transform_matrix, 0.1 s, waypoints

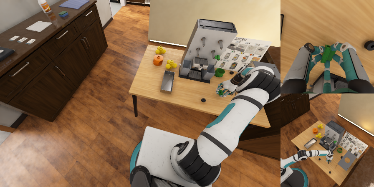R 661 -329 55, 0 0 -100, 40 92 0, 35, tips 0 -23 146, 27 -9 147, 15 20 146, -17 23 147, -21 -8 145. Base. Head 16 58. Camera 9 204 816, 51 15 -85, 28 -96 0
matrix: -0.917 0.400 -0.001 0.661 0.400 0.917 0.003 -0.329 0.002 0.003 -1.000 0.055; gripper: 0.035; thumb: 0.000 -0.023 0.146; index: 0.027 -0.009 0.147; middle: 0.015 0.020 0.146; ring: -0.017 0.023 0.147; little: -0.021 -0.008 0.145
base: 0.000 0.000 0.000
head: 0.280 1.013

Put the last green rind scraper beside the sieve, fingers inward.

matrix: -0.921 0.391 0.001 0.661 0.391 0.921 -0.005 -0.329 -0.003 -0.004 -1.000 0.054; gripper: 0.021; thumb: 0.000 -0.002 0.134; index: -0.006 0.002 0.127; middle: -0.004 -0.006 0.126; ring: 0.005 -0.004 0.127; little: 0.003 0.004 0.128
